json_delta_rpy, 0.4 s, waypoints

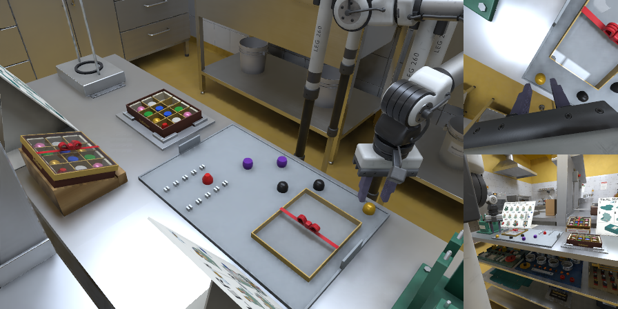R 609 273 57, 0 0 -100, 66 -75 0, 37. Camera 1209 397 604, -59 -50 -63, -66 75 1

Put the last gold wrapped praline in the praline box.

{"arm": {"position": {"x": -2.1, "y": -0.2, "z": -27.5}, "rotation": {"roll": 0.1, "pitch": 0.0, "yaw": 0.1}, "grip": 0.31}}
